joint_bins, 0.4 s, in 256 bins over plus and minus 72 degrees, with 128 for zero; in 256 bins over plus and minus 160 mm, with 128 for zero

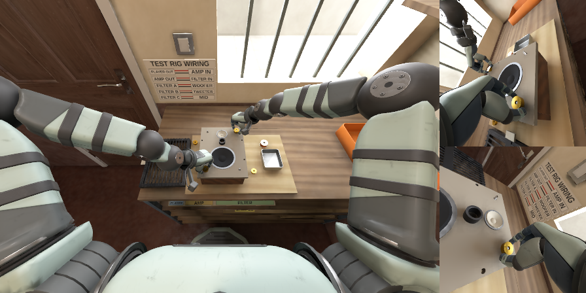R joints 126 15 28 95 7 -7 -46, 574 -78 125, 0 0 -100, 76 65 0, 15, tips 13 22 104, 12 60 106, 5 38 53, -9 35 47. L joints 131 28 45 138 27 20 -39, 379 56 124, -1 1 -100, -70 71 1, 15, tips 12 -21 104, 13 -58 105, 5 -38 54, -8 -36 48. Torso joints 753. Base. Head 0 55. Camera 127 0 635, 57 0 -82, 0 -100 0

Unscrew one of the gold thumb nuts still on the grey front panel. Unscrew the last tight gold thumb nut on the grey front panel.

128 108 142 131 182 148 211 46 128 126 129 128 128 128 128 127 134 129 127 133 120 135 125 103 111 68 47 45 128 128 128 128 128 128 128 128 130 128 128 129 128 128 128 128 128 128
